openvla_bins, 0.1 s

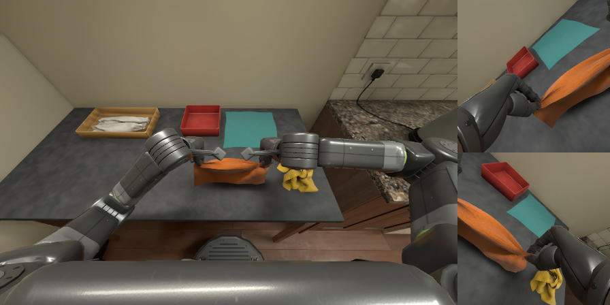R 122 33 532, 0 60 80, -7 -79 60, 0, tips 15 38 125, 22 51 126, 8 53 127, -13 47 122, -27 49 110. L -101 30 534, 0 60 80, -8 80 -60, 0, tips 16 -39 125, 22 -49 125, 8 -50 126, -13 -47 122, -28 -49 109. Base. Head 0 53. Camera 593, 0 -60 -80

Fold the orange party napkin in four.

128 128 128 128 128 128 2 128 128 128 128 128 128 128 128 128 128 128 128 128 128 128 128 128 128 128 128 128 0 128 128 128 128 128 128 128 128 128 128 128 128 128 128 128 128 128 128 128 128
